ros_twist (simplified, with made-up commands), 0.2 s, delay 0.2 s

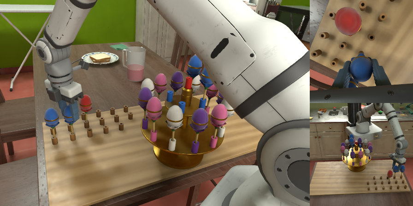R 680 -14 116, 2 -10 -99, -98 -17 0, 39. Base. Camera 77 297 535, 55 -68 -49, -75 -66 7

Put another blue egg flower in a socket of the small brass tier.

twist: {linear: {x: -0.004, y: -0.003, z: 0.183}, angular: {x: 0.00, y: 0.00, z: 0.00}}
gripper: {position: 0.035}
cmd_vel: {linear: {x: 0.000, y: 0.000}, angular: {z: 0.00}}
